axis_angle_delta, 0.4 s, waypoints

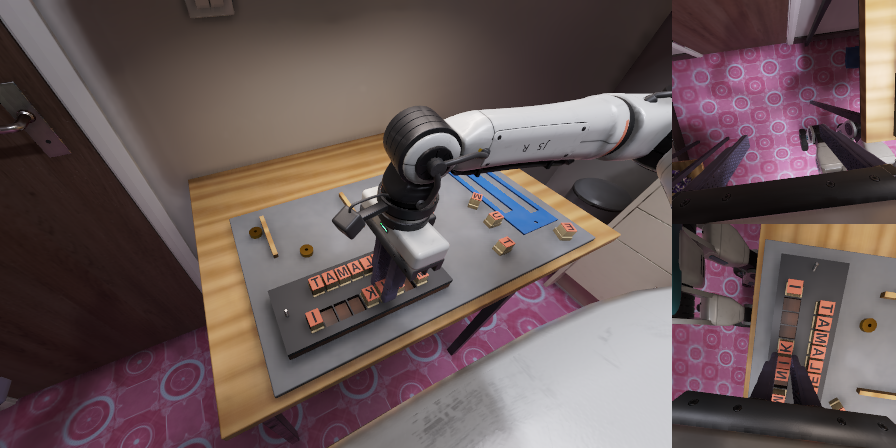R 318 -205 59, -3 3 -100, 100 -1 -3, 23. L 350 330 140, 0 0 -100, 1 -100 0, 128. Base. Head -25 47. Camera 142 -34 461, 62 -29 -73, -42 -91 0

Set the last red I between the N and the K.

right position: 0.1 0.2 -0.3; rotation: -0.74 -0.67 -0.02 2.2; gripper: 0.0
left position: 0.0 -0.1 0.0; rotation: -0.86 -0.31 0.39 0.3
base: 0.0 0.0 0.0
head: 0.2 0.0
